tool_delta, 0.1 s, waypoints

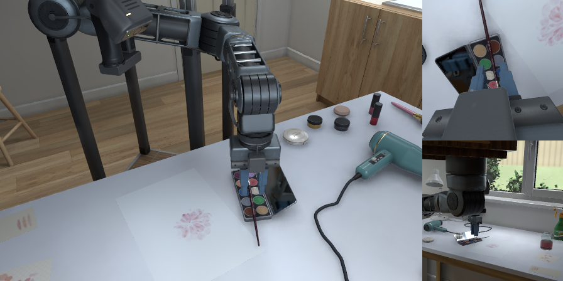R 74 492 522, 1 100 0, -100 1 -2, 26. Camera 545, -2 57 82, 100 3 0

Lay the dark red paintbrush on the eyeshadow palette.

R500499420500501499500
